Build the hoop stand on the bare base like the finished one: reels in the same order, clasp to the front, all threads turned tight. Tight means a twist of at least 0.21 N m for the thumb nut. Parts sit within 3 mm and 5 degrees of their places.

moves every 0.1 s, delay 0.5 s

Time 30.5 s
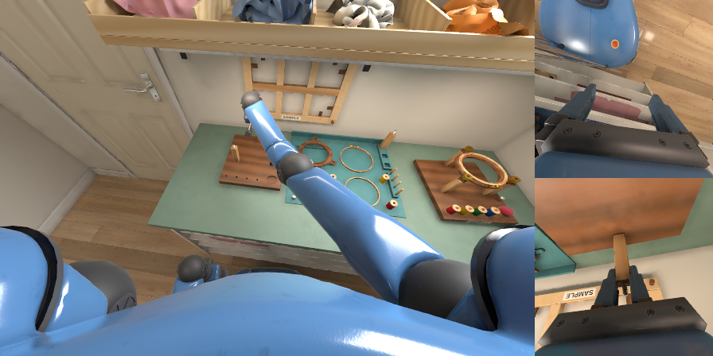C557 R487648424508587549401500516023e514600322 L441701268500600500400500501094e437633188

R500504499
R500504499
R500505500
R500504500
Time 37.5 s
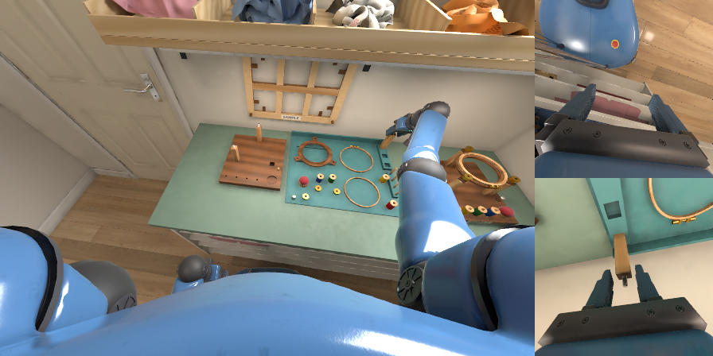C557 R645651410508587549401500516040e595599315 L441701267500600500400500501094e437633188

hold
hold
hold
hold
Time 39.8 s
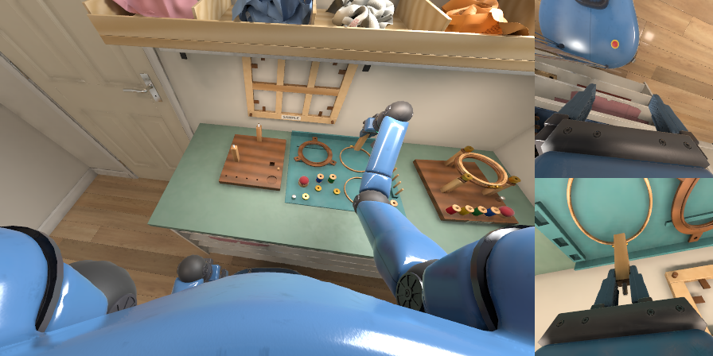C557 R605645403508586550401500517023e572627306 L441701268500600500400500501094e437633188

R448499490
R449499490
R449499490
R448499489
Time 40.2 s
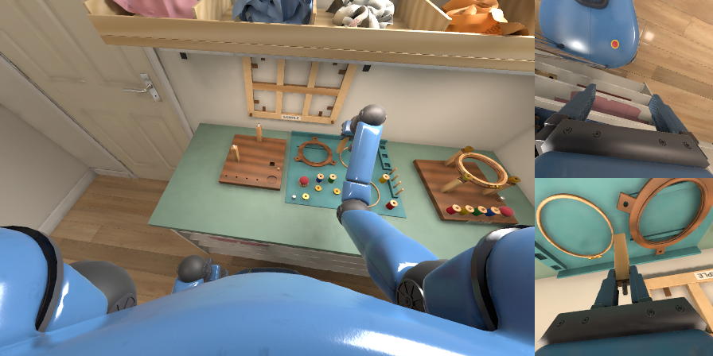C557 R582644399509586550401500517023e561634302 L441701268500600500400500501094e437633188

R448499489
R449500490
R449500490
R449499490
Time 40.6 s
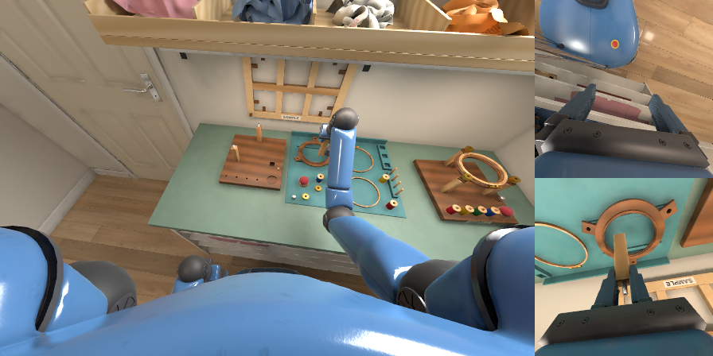C557 R559644394508586550401500517023e551638299 L441701268500600500400500501094e437633188

R450499490
R452500491
R458502492
R465503493
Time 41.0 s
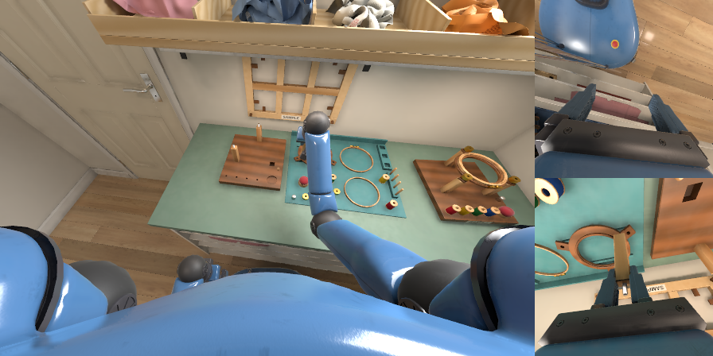C557 R536644390508586550401500517023e540639296 L441701268500600500400500501094e437633188

R476503495
R487503497
hold
hold
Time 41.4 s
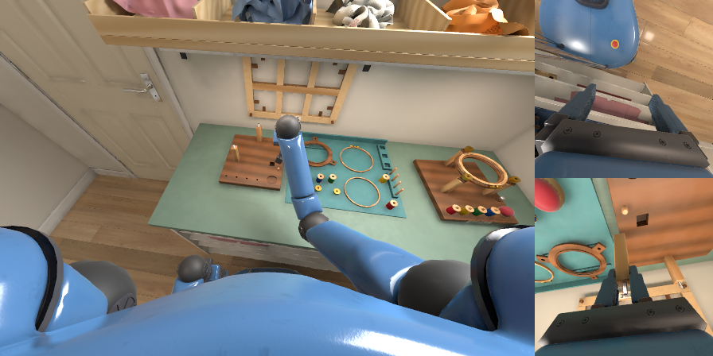C557 R513644386508586550401500517023e531638295 L441701268500600500400500501094e437633188

hold
hold
hold
R499500500
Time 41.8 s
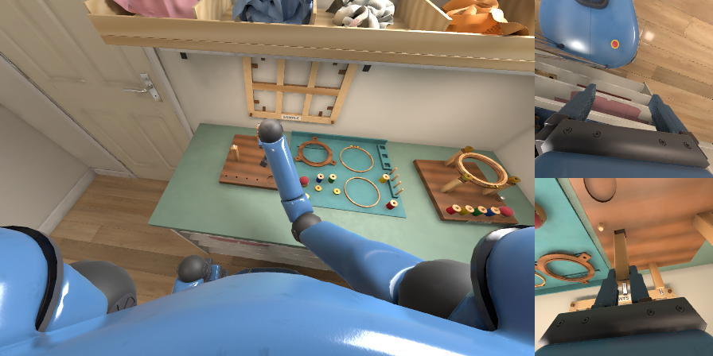C557 R502646384508586550401500517023e526638294 L441701268500600500400500501094e437633188

R499502500
R500504500
R500505500
R500505500
R500505499
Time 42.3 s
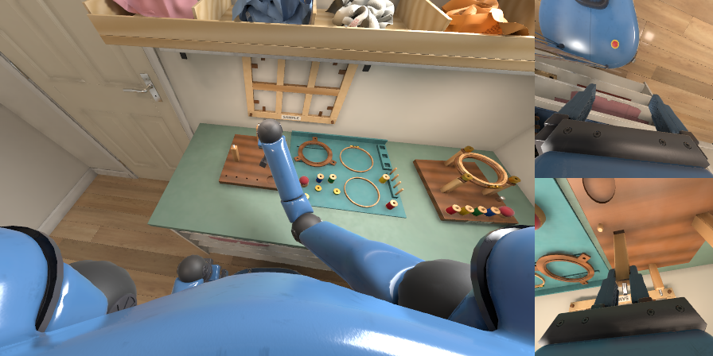C557 R502646384508586550401500516023e526638294 L441701268500600500400500501094e437633188

R500505499
R500505500
R500507500
R500507500
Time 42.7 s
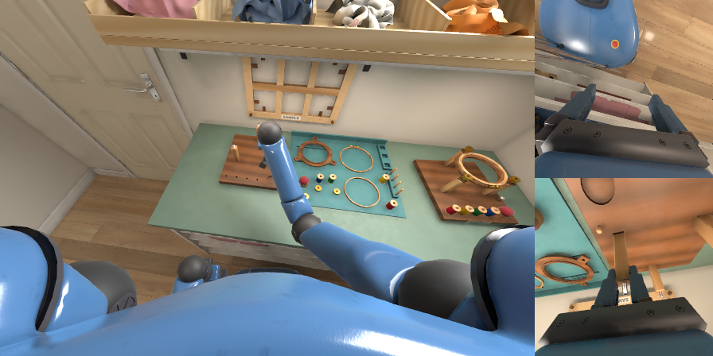C557 R502648384508586550401500516023e526638293 L441701268500600500400500501094e437633188

R500500501
hold
hold
hold
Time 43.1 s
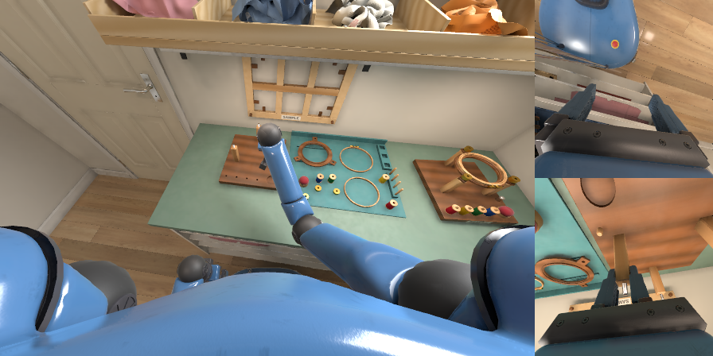C557 R502649384508586550401500516023e526639293 L441701268500600500400500501094e437633189

hold
hold
hold
R499502500
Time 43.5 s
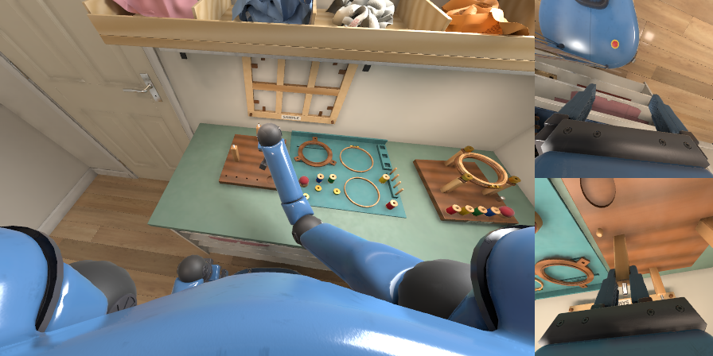C557 R502650384508587549401500516023e526639292 L441701267500600500400500501094e437633188

R499508500
R500513500
R500516500
R500514501
R500511501
R500510500
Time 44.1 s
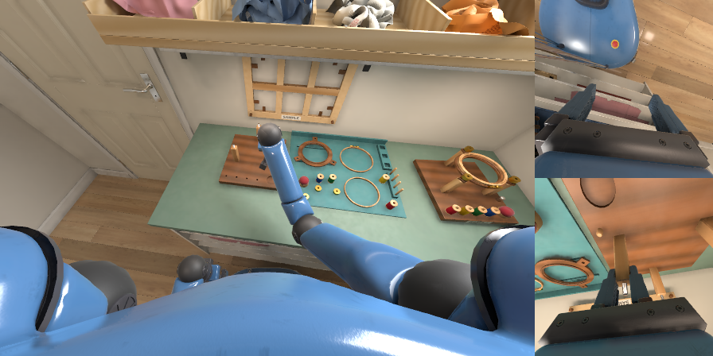C557 R502650384508587549401500516023e526639292 L441701268500600500400500501094e437633188

R500511500
R500513500
R500514500
R500515500
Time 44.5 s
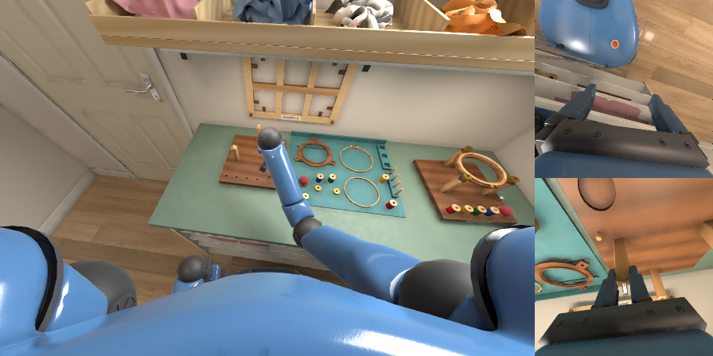C557 R502653384508586550401500516023e527640291 L441701268500600500400500501094e437633189

R500516500
R500517500
hold
hold
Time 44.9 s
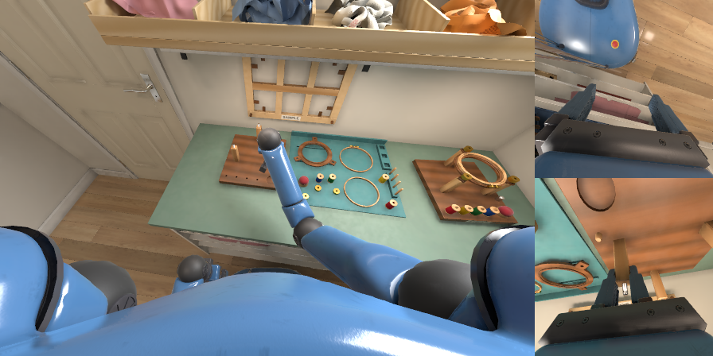C557 R502653385508586551401500517023e527640291 L441701268500600500400500501094e437633189

R500502501497500500517
R500501500
hold
hold
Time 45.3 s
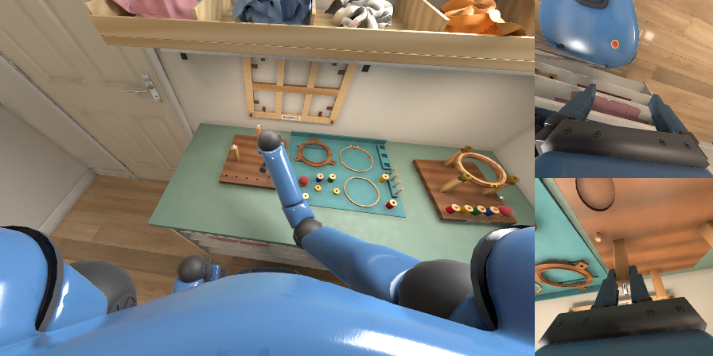C557 R502653385508585552401499517023e527641291 L441701268500600500400500501094e437633190

hold
hold
hold
hold
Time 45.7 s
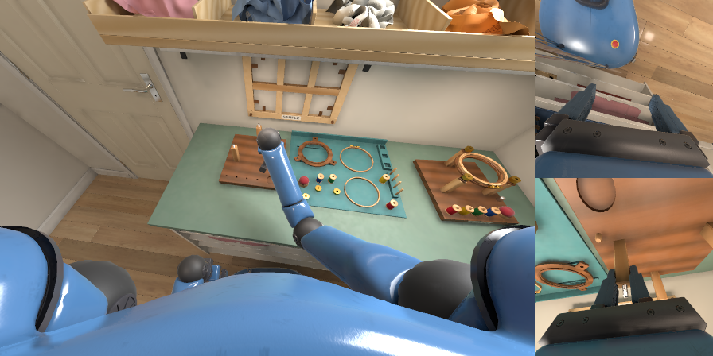C557 R502654384509586550401500517024e527640290 L441701267500600500400500501094e437633188

hold
hold
R500490499
R500481500
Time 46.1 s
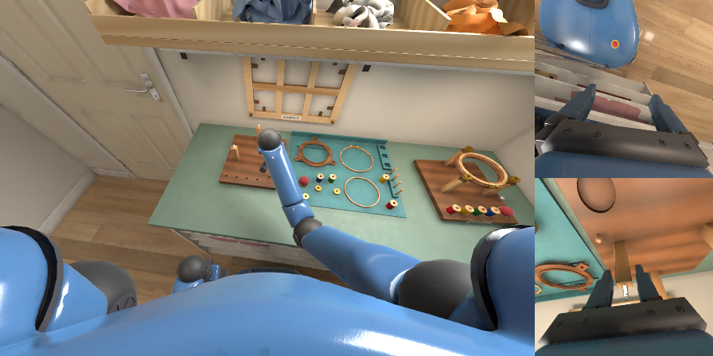C557 R502654384508586550401500517040e527640291 L441701268500600500400500501094e437633188

R500478500
R500481500
R500488500
hold
